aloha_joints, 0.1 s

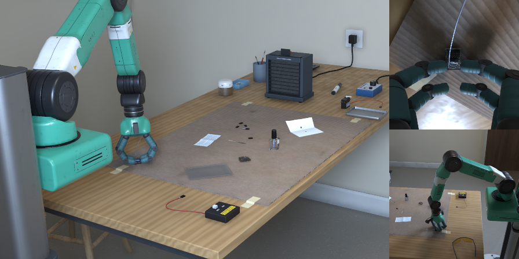R joints -16 56 108 -8 22 69, 483 106 6, -8 -8 -99, 69 -72 0, 16, tips 18 -16 131, 18 16 130, -18 16 130, -18 -16 131. Torso joints 804. Camera -916 -1122 752, 77 55 -33, 57 -82 -4
[-0.275, 0.978, 1.891, -0.139, 0.378, 1.212, 0.13, 0.018, -0.016, 0.131, 0.018, 0.016, 0.130, -0.018, 0.016, 0.130, -0.018, -0.016, 0.131, 0.804]

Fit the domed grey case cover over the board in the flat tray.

[-0.275, 0.978, 1.891, -0.139, 0.378, 1.212, 0.13, 0.018, -0.016, 0.131, 0.018, 0.016, 0.130, -0.018, 0.016, 0.130, -0.018, -0.017, 0.131, 0.804]
